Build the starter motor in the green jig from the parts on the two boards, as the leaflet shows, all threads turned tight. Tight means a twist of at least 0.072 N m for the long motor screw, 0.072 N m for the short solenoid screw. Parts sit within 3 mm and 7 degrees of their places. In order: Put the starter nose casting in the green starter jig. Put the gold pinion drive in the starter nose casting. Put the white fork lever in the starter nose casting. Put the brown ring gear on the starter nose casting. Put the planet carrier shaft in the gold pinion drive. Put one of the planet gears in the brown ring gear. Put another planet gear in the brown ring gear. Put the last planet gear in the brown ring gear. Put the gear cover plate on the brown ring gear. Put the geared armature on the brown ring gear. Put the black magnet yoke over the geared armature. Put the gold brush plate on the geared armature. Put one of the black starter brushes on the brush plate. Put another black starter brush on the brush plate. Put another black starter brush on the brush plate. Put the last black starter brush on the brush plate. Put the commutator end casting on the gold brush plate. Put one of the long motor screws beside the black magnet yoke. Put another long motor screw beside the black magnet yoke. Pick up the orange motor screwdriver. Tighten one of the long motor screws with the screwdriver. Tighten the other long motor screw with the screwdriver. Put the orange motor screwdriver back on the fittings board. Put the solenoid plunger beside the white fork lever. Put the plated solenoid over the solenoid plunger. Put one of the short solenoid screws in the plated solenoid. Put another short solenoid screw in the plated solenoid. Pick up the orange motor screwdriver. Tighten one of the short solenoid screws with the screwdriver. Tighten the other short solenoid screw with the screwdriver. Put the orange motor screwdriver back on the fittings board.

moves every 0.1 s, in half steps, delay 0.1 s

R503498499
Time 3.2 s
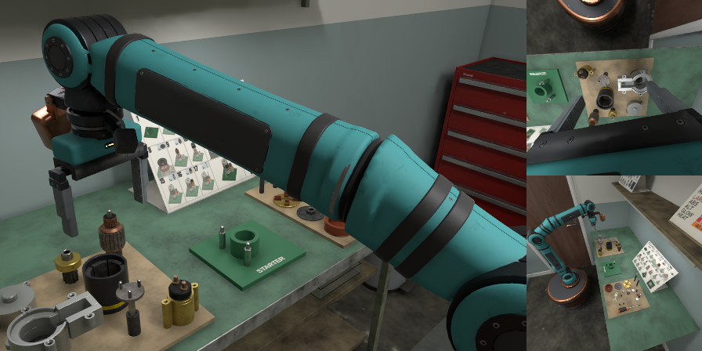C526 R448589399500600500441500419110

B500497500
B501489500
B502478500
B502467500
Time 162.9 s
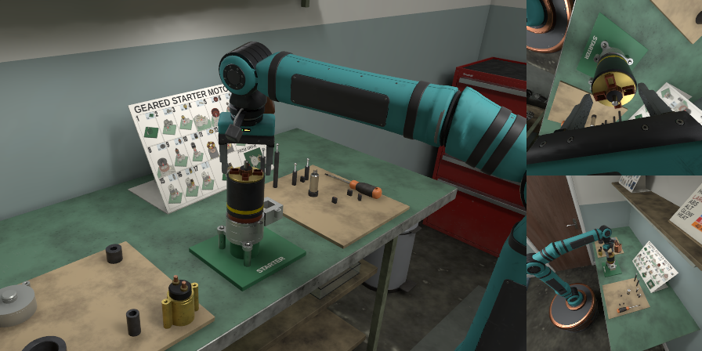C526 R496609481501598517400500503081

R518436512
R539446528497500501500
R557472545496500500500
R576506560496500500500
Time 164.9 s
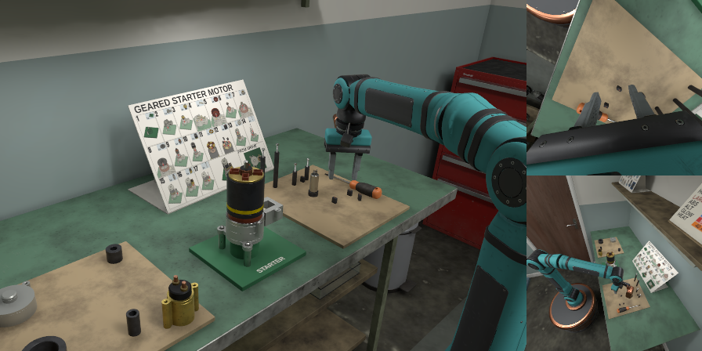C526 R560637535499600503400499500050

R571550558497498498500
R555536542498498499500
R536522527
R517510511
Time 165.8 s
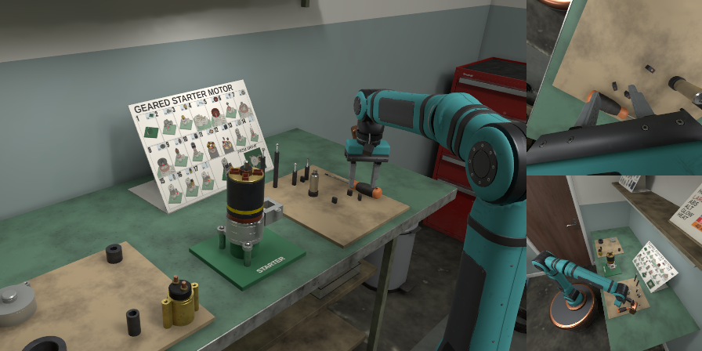C526 R575649548500600500400500498050

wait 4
R499506497500498500470
R500516496
R498530495500498500500
R498538495500498500500
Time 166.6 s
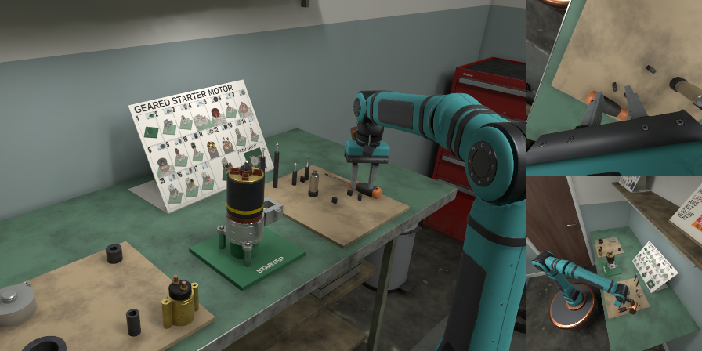C526 R575650548500600500400500497027

R498536495
R499524497
R501510498
hold
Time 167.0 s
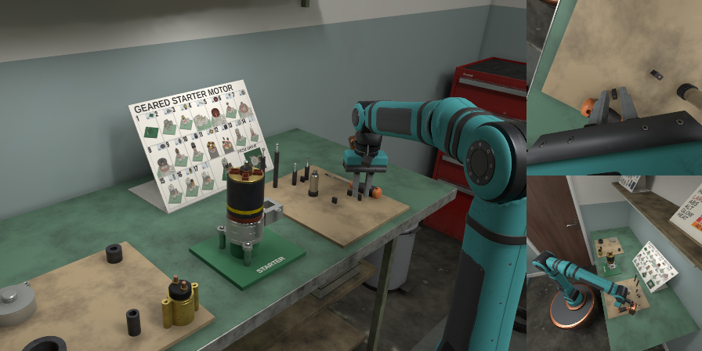C526 R575657548500600500400500496020

hold
R500498496500500500480
hold
hold
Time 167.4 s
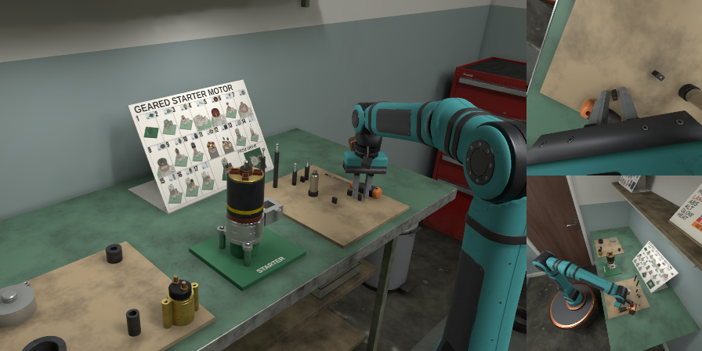C526 R575658548500600500400500496019

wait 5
R499496497
hold
hold
R499486497500498500500
R495472493500494500500
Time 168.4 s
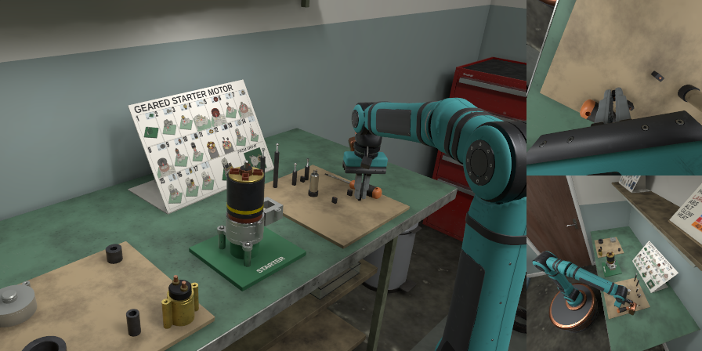C526 R575657548500600500400500496007

R479452477500482500500
R459440459500470500500
R439434441502462501500
R429434431500458500500
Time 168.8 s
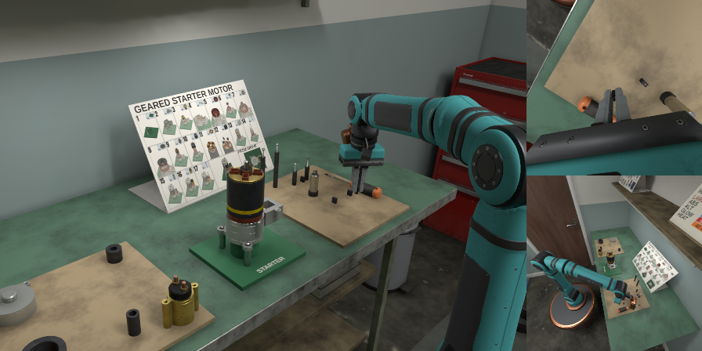C526 R570649543500600500401500483007

R424436423499458502500
R421436424499458502500
R419438423499458502500
R419438423499456502500
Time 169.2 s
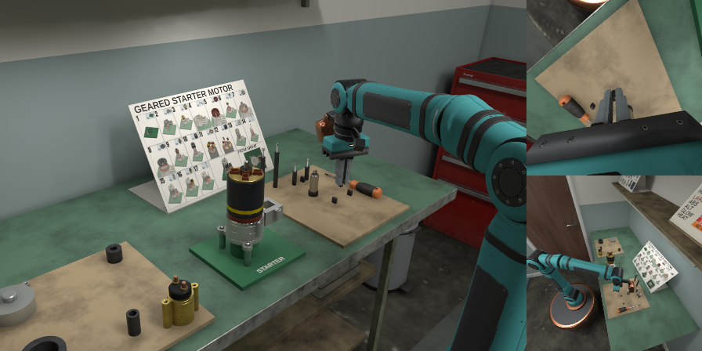C526 R555637529500600500410501457007

R420436421499456502500
R422436422499456502500
R421436424499456502500
R421438424497456501500
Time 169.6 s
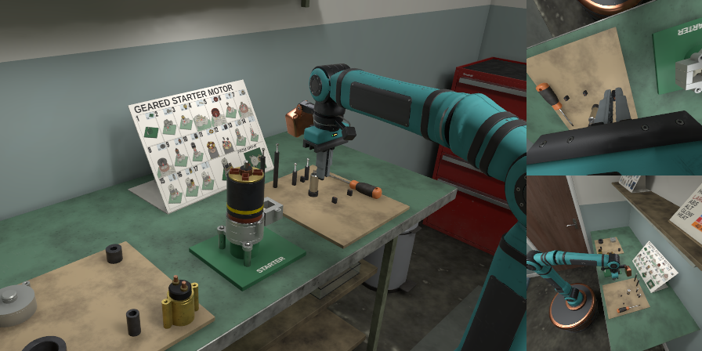C526 R541626515500600501426501433007

R421438424497454501500
R421438424499454502500
R421436424499454502500
R419436423499454502500
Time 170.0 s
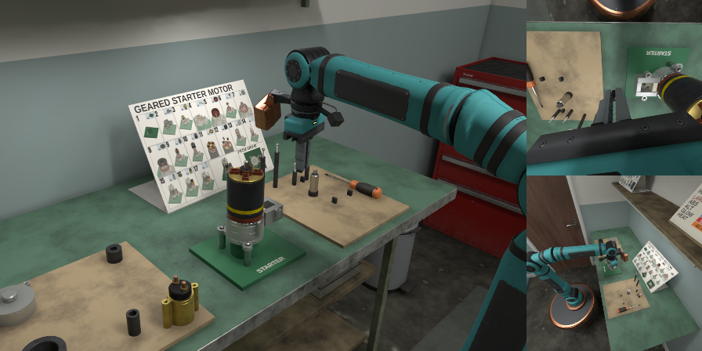C526 R526614501500600501449501414007

R419436423497452501500
R421438424497452501500
R429448431499454502500
R439462441499458502500
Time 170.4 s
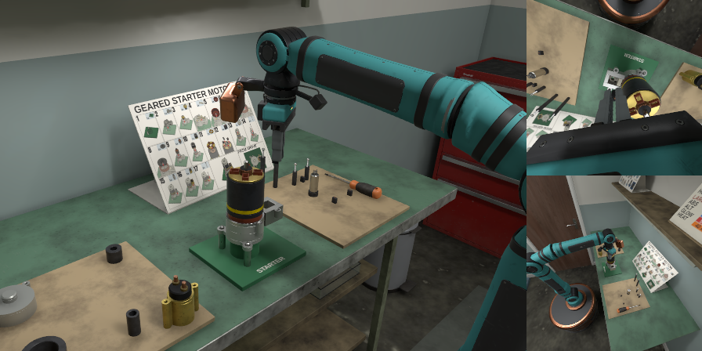C526 R511603487501600500478500403007

R457484458499468502500
R474500477497480501500
R490506490498490499500
hold
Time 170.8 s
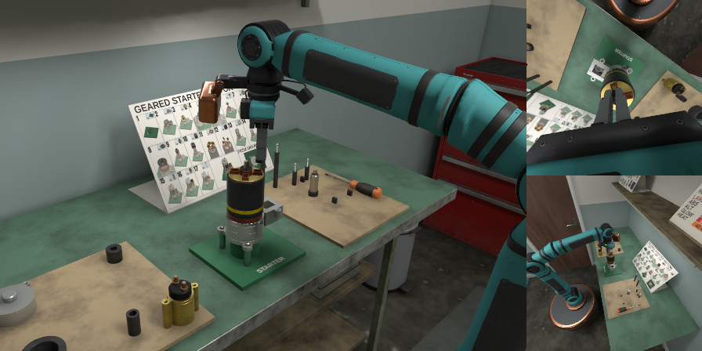C526 R503600480500600500496500400007

R501500498
hold
hold
hold
hold
R503498499
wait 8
R502504501
R501510503501500503500
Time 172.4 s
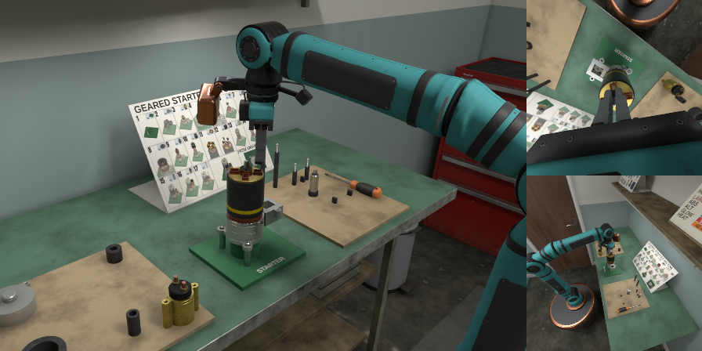C526 R503601480500600500497500400007

R501516503
R503518499
R501520498
R501518498
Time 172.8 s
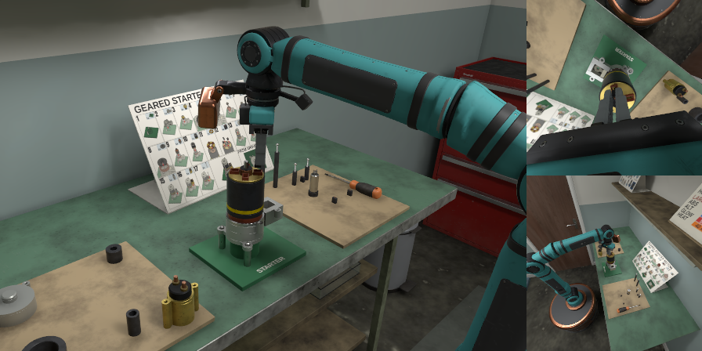C526 R503604481499600500497500400007

R501514498
R503512499
R503506499
R501500498
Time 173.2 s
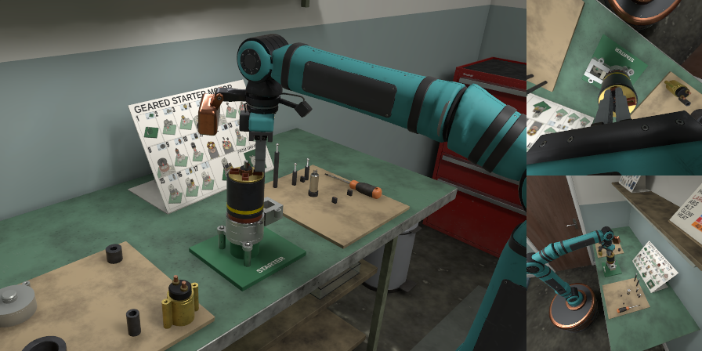C526 R503607481499600500497500400007

hold
hold
R503498499500500500510
R503498499500500500507
hold
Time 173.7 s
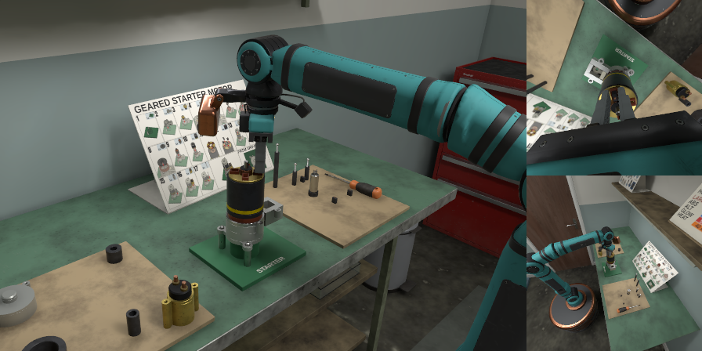C526 R503607481500600500497500400015

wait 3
R501486498
R503474499
R514472508500506500500
R531482519500512500500
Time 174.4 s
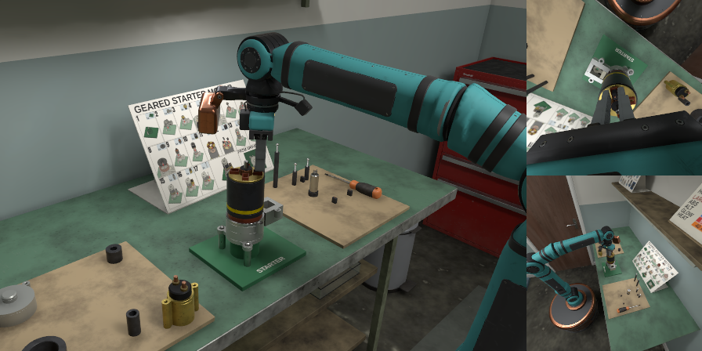C526 R503605481500600500497500400014

R554506534500520500500
R574528548500526500500
R587544557500530500500
R593550563500530500536
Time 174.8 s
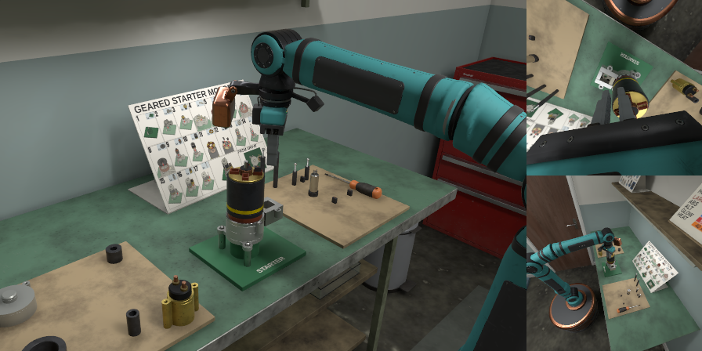C526 R511606487499600500486500401014

R593552567500528500500
R591554571501528498500
R588554576501526498500
R584556579503524499500
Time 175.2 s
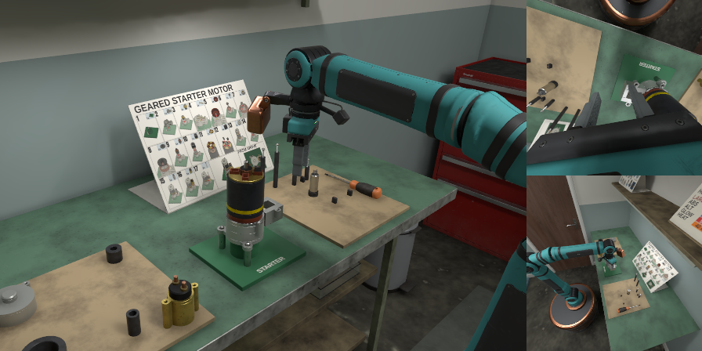C526 R528616499499600499468499405050

R579554585503522499500
R575554587501522498500
R572554593501524498500
R569554593501526498500
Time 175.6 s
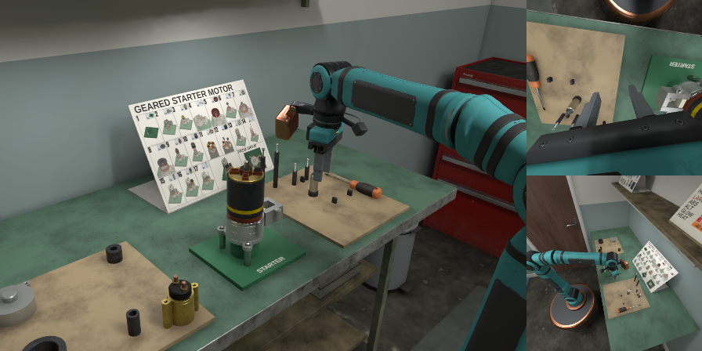C526 R543626515499600499454499411050

R566554596503526499500
R563554597501526498500
R560554597501526498500
R558552598501524498500
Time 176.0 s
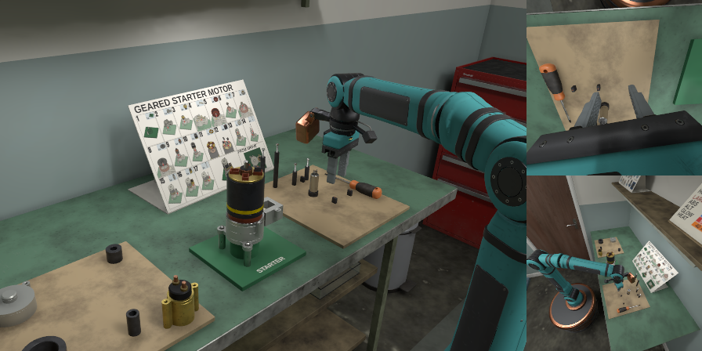C526 R555636533498600499439498421050

R555548595504522497500
R548542586504518497500
R536532563501514498500
R522520542501510498500
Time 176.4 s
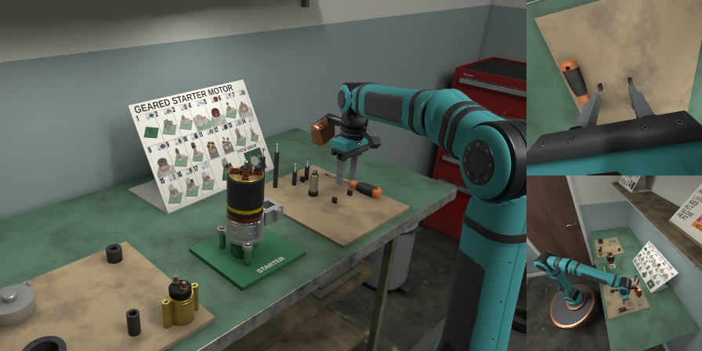C526 R565646550499600499428499430050

R512508520
hold
hold
hold
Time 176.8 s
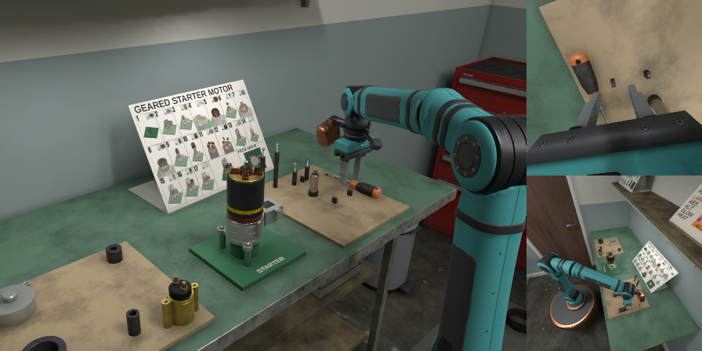C526 R568649556500600500425500434050

hold
hold
R497498496
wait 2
R502496497
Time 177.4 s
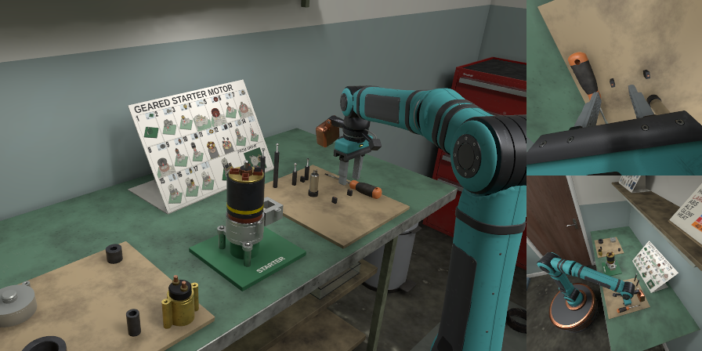C526 R568649556500600500425500434050

hold
hold
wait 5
R501506498500500500470
R501516498
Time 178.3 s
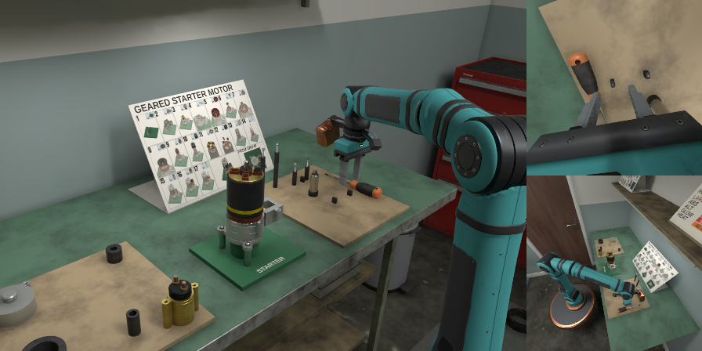C526 R568649556500600500425500434049

R503530499502502501500
R504536497
R504534497
R502524497500500500500
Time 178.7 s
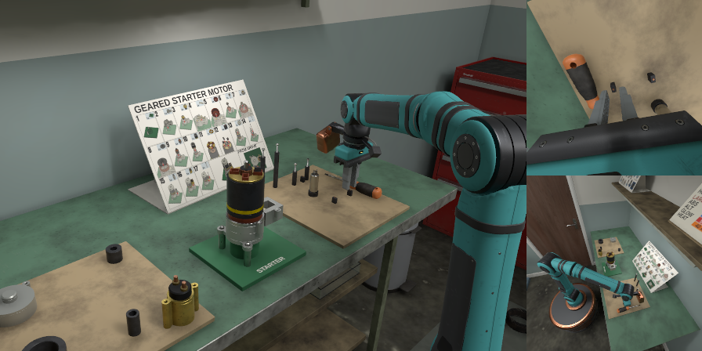C526 R568655556499600500425500434020

R499512497
hold
hold
R501496498500500500480
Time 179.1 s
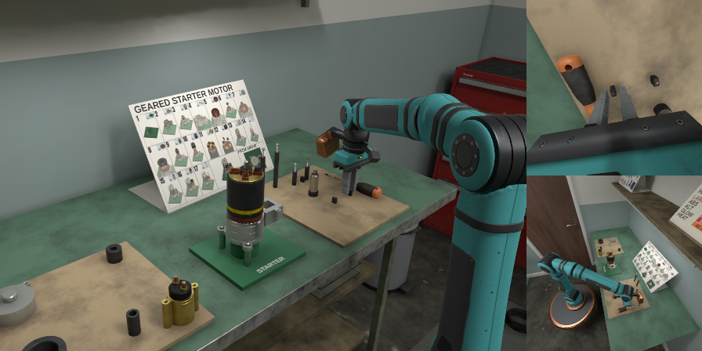C526 R568658556500600500425500434020

hold
hold
hold
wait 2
R500486496
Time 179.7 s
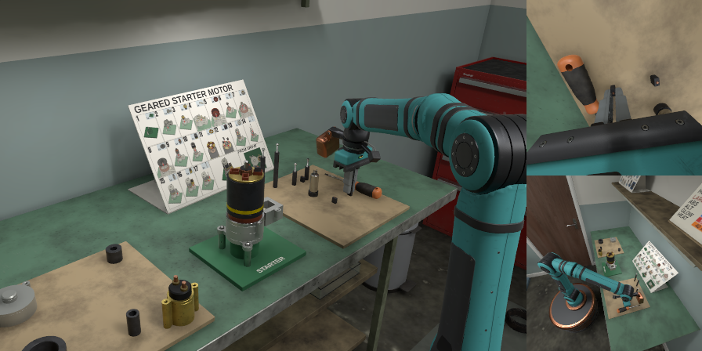C526 R568658556500600500425500434007

R495470493500498500500
R480450478500492500500
R461436460500486500500
R442428443502482501500
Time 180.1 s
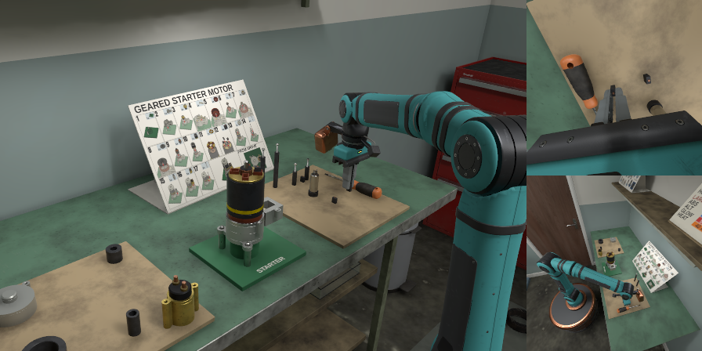C526 R566652554500600500427500432007

R430428432500480500500
R424430426500480500500
R423430425499480502500
R423430425499480502500
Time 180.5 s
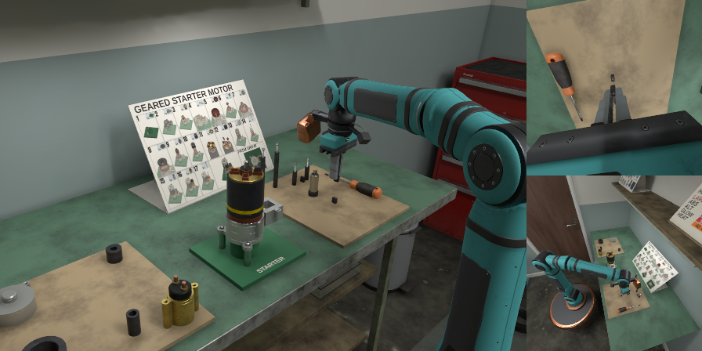C526 R553639542500600501436501423007

R424430426499480502500
R423430425499480502500
R423430425499480502500
R423430425499480502500
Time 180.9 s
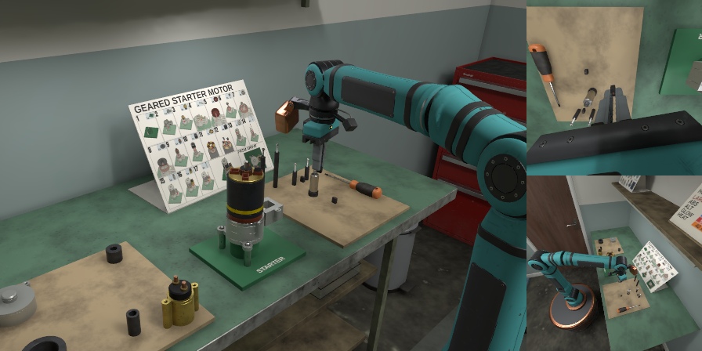C526 R539626528500600501447500415007

R423430425500480500500
R423430425500480500500
R423430425497480501500
R424430426497480501500
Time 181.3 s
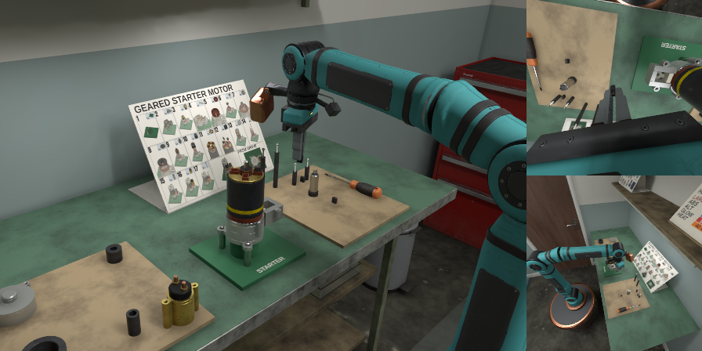C526 R524614515500600501458501409007

R424430426499482502500
R423432425499482502500
R423430425499482502500
R421434424497480501500
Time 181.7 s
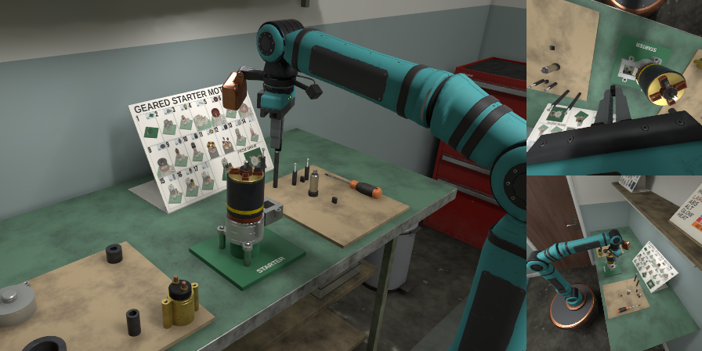C526 R510601501500600501470501405007

R421440424497478501500
R422458427499476502500
R429482431500474500500
R443518446500476500500
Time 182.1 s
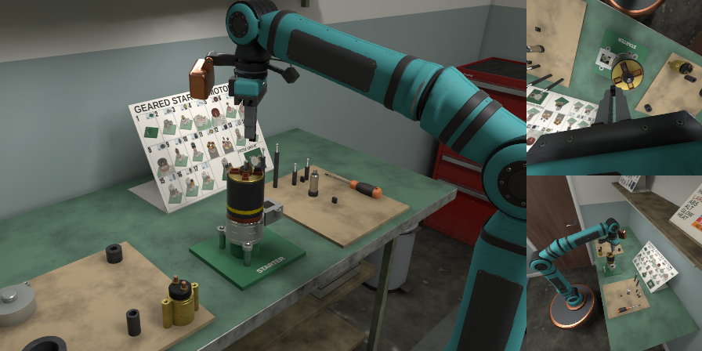C526 R495591487500600501484501401007

R461546463497478501500
R480554482497486501500
R493542492499492502500
R499522497
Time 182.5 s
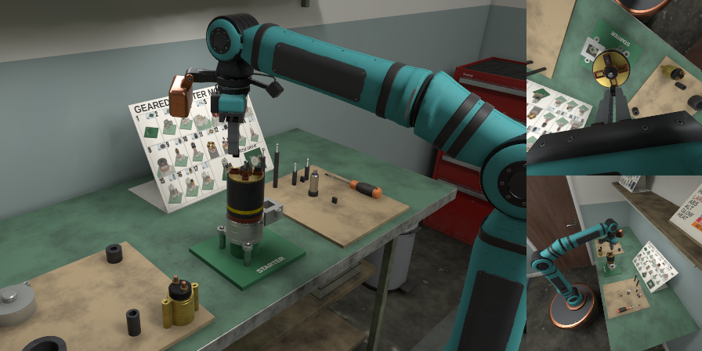C526 R489599481500600500496500400007

hold
R503500499500498500500
hold
hold
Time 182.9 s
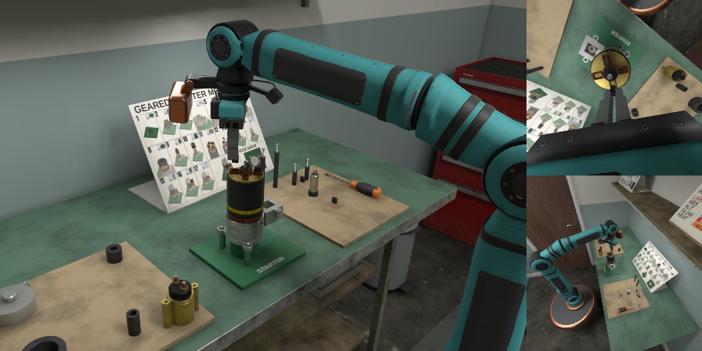C526 R489601481500600500498500400007

R501498498
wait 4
R502498501500502509500
R502498501501502519500
R502498501502502526500
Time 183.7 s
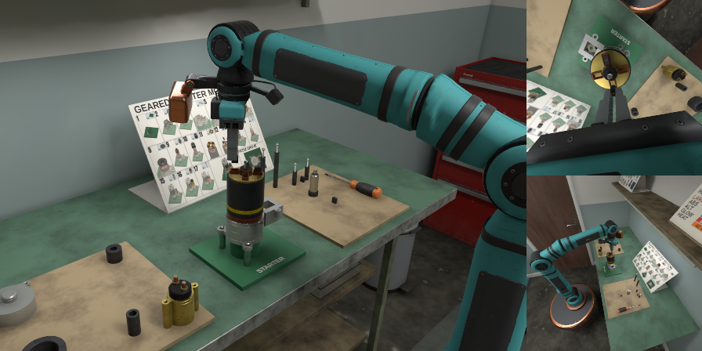C526 R488601481497600500497500400007

R502500501502500526500
R500514500
R500526500501500507500
R500530500
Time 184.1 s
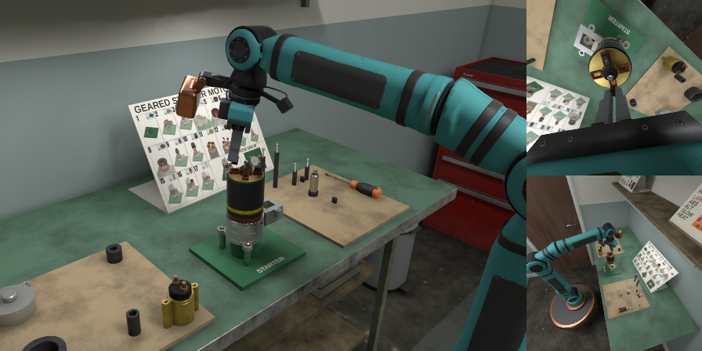C526 R488602481484599500497500400007

R503524499
R503518499
R503520499500500500500
hold
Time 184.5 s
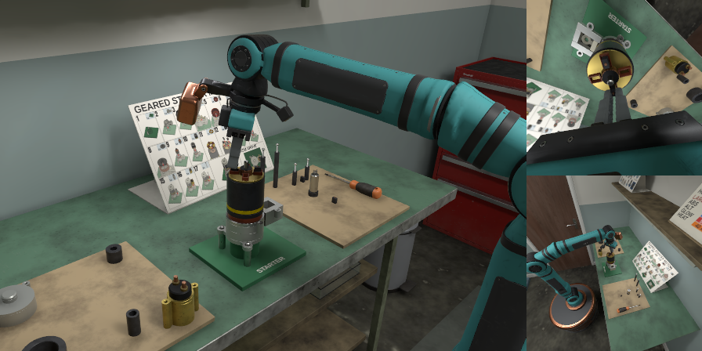C526 R488606481482598501497500400007

R498512499
hold
hold
R498496499
R498490499
